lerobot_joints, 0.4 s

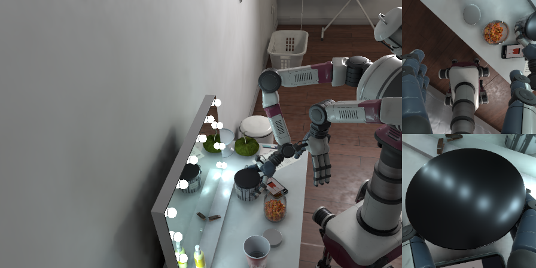R joints 88 42 23 108 -17 65 58, 527 -342 49, 84 -8 -54, -10 -100 0, 108, tips 0 -65 145, 23 60 147, 0 61 147, -23 59 147. L joints 127 3 63 100 115 62 -13, 457 -54 342, 16 -2 -99, -12 -99 0, 126, tips 0 76 145, 23 -74 147, 0 -74 147, -23 -74 147. Torso joints 277. Camera 1180 654 1309, -32 -71 -62, -87 49 -11
{"right_j1.pos": 88.2, "right_j2.pos": 41.9, "right_j3.pos": 23.3, "right_j4.pos": 108.3, "right_j5.pos": -17.4, "right_j6.pos": 65.5, "right_j7.pos": 58.1, "right_grip.pos": 86, "right_thumb_x.pos": 0.0, "right_thumb_y.pos": -65.3, "right_thumb_z.pos": 145.2, "right_index_x.pos": 23.0, "right_index_y.pos": 59.9, "right_index_z.pos": 146.8, "right_middle_x.pos": 0.0, "right_middle_y.pos": 60.7, "right_middle_z.pos": 146.8, "right_ring_x.pos": -23.0, "right_ring_y.pos": 59.1, "right_ring_z.pos": 146.8, "left_j1.pos": 127.2, "left_j2.pos": 3.1, "left_j3.pos": 62.7, "left_j4.pos": 99.8, "left_j5.pos": 115.4, "left_j6.pos": 61.8, "left_j7.pos": -13.3, "left_grip.pos": 100, "left_thumb_x.pos": 0.0, "left_thumb_y.pos": 75.7, "left_thumb_z.pos": 144.9, "left_index_x.pos": 23.0, "left_index_y.pos": -74.1, "left_index_z.pos": 146.5, "left_middle_x.pos": 0.0, "left_middle_y.pos": -74.1, "left_middle_z.pos": 146.5, "left_ring_x.pos": -23.0, "left_ring_y.pos": -74.1, "left_ring_z.pos": 146.5, "t1.pos": 277.5}

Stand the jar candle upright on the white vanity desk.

{"right_j1.pos": 91.0, "right_j2.pos": 43.1, "right_j3.pos": 22.2, "right_j4.pos": 111.8, "right_j5.pos": -16.7, "right_j6.pos": 65.7, "right_j7.pos": 56.6, "right_grip.pos": 100, "right_thumb_x.pos": 0.0, "right_thumb_y.pos": -77.2, "right_thumb_z.pos": 145.1, "right_index_x.pos": 23.0, "right_index_y.pos": 71.2, "right_index_z.pos": 147.4, "right_middle_x.pos": 0.0, "right_middle_y.pos": 71.8, "right_middle_z.pos": 147.3, "right_ring_x.pos": -23.0, "right_ring_y.pos": 73.2, "right_ring_z.pos": 146.8, "left_j1.pos": 134.0, "left_j2.pos": -1.7, "left_j3.pos": 47.5, "left_j4.pos": 120.3, "left_j5.pos": 72.4, "left_j6.pos": 36.1, "left_j7.pos": 16.4, "left_grip.pos": 100, "left_thumb_x.pos": 0.0, "left_thumb_y.pos": 75.8, "left_thumb_z.pos": 144.9, "left_index_x.pos": 23.0, "left_index_y.pos": -74.1, "left_index_z.pos": 146.5, "left_middle_x.pos": 0.0, "left_middle_y.pos": -74.1, "left_middle_z.pos": 146.5, "left_ring_x.pos": -23.0, "left_ring_y.pos": -74.1, "left_ring_z.pos": 146.5, "t1.pos": 277.3}
